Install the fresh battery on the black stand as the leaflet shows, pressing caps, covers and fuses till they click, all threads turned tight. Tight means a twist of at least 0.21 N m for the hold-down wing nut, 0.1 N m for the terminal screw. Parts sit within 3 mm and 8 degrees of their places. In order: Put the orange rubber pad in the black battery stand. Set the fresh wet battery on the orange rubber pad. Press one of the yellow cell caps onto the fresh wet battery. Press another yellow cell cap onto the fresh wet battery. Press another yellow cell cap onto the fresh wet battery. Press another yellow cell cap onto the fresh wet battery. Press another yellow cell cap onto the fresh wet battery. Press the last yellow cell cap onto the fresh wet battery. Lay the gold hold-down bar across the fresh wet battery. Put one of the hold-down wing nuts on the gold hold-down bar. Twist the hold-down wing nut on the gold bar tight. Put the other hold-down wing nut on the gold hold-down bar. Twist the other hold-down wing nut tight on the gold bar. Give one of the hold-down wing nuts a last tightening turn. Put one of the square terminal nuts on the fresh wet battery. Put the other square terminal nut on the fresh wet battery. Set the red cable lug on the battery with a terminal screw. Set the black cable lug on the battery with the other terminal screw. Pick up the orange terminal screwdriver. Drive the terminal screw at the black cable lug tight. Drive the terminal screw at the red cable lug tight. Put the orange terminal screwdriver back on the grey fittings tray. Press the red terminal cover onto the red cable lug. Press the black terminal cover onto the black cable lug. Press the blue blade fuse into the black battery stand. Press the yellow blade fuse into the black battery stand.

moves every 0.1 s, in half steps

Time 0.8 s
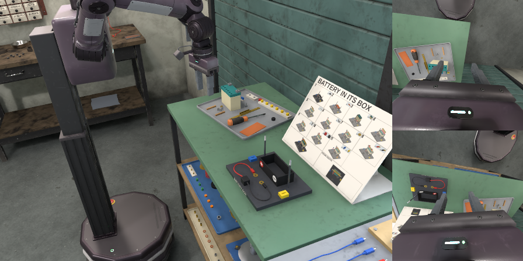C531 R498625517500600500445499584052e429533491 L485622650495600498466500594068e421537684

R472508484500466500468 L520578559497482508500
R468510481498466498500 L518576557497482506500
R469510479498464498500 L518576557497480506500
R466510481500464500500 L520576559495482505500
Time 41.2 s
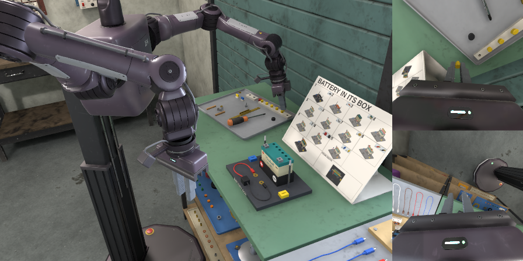C531 R483633396500600500425500566020e413535403 L582681575520598492537500593012e507584614

L453472406500526500500e510478485
L459472403500526500500
L468472398500526502500
L474474397500528502500
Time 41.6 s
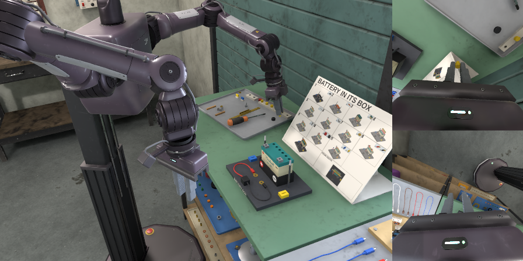C531 R483633396500600500425500566020e413534403 L573675554518598488555500584012e510580609

L482472396500528500500
L486472397500526502500e529484435
L488472397500526502500e529482427
L488472397500526500500e525486425
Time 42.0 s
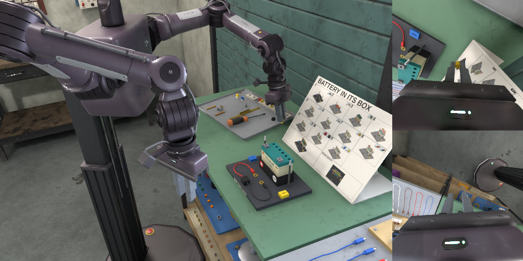C531 R483633396500600501425499566020e413535404 L570669531514598485571500570012e516577596

L488472397500526500500
L488474399500526500500
L486476397500526500500
L486480397500526500500
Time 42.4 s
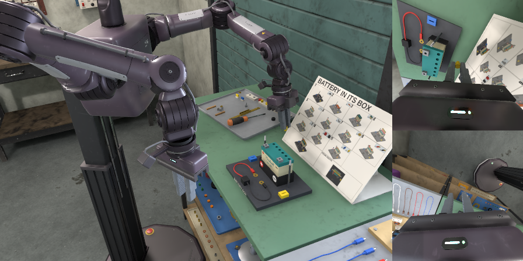C531 R483633395500600500425500566020e413535404 L568663507511598483584500555012e520575578

L484486397498526500500e502494401
L484494397498524498500
L487498407498522498500
L487506421498520500500
